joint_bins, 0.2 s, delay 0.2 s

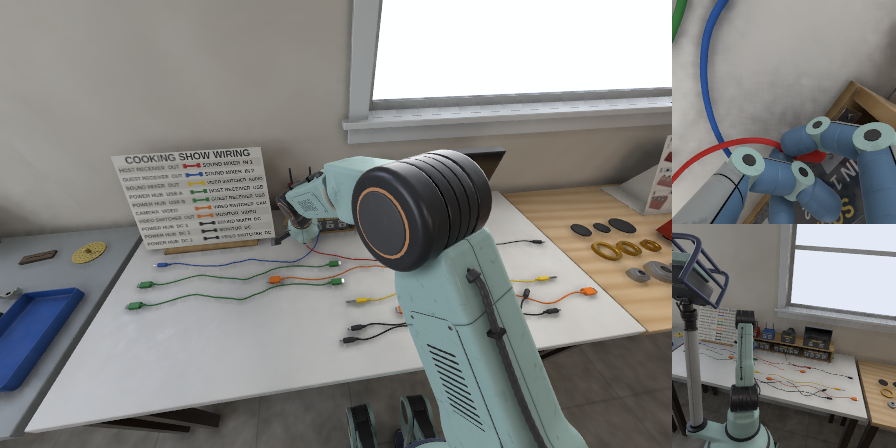R joints -25 31 88 -23 35 42, 564 230 26, 34 -1 -94, 94 -2 34, 14, tips 0 28 99, 8 2 130, -8 2 130. Torso joints 164. Base. Head -8 45. Camera 61 199 596, 70 -10 -71, -14 -99 0

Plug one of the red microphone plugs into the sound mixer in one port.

129 129 127 128 124 126 1 128 128 128 128 128 128 128 128 128 128 128 128 128 128 128
